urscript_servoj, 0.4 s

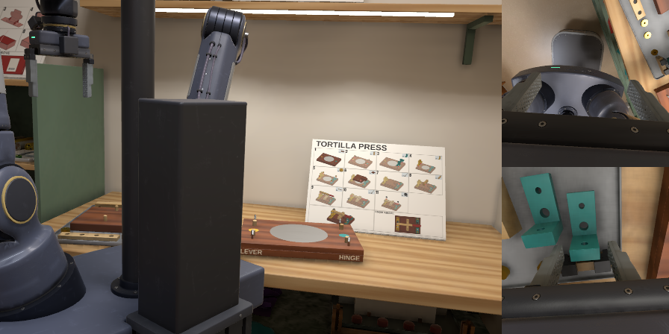R joints 29 8 -20 128 -20 30 22, 237 -423 61, 0 0 -100, -81 -59 0, 55. L joints -60 23 -6 75 -9 99 55, 305 -53 403, 0 0 -100, 0 -100 0, 110. Torso joints 579. Base. Camera -648 466 436, 62 -76 -17, -77 -64 4
servoj([0.5066, 0.1475, -0.3565, 2.2413, -0.3544, 0.5201, 0.3788]) # right
rq_move(126) # right
servoj([-1.0520, 0.4025, -0.0968, 1.3100, -0.1623, 1.7192, 0.9568]) # left
rq_move(0) # left
set_torso([0.579])
set_base([0.000, 0.000, 0.0000])

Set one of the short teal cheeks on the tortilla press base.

servoj([0.5161, 0.1823, -0.3593, 2.2446, -0.3491, 0.4793, 0.3733]) # right
